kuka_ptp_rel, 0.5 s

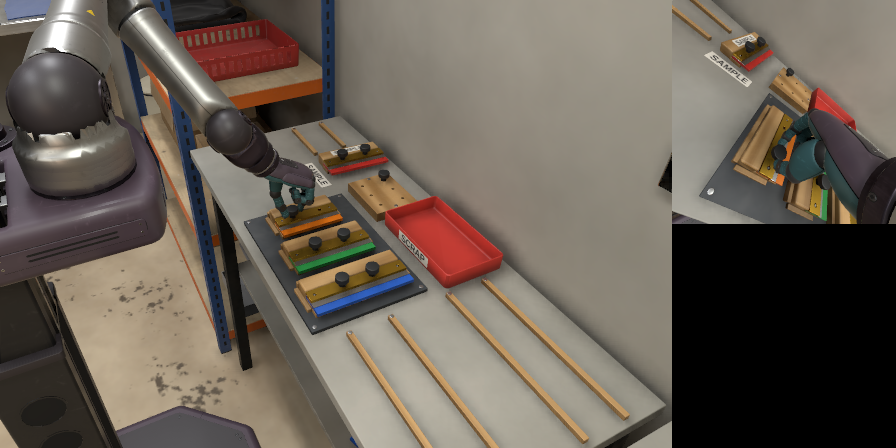R joints -73 77 -49 132 160 44 -97, 408 102 905, 0 0 -100, 100 0 0, 11, tips 11 27 125, 18 61 126, 7 45 70, -10 41 62, -21 41 56. Torso joints 838. Base. Camera 76 -731 1552, 36 71 -61, 89 -46 0

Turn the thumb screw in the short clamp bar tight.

GRIP(17.8)
SET_thumb({thumb_x -8.6, thumb_y -18.1, thumb_z 3.4})
SET_index({index_x 2.0, index_y 17.0, index_z 4.2})
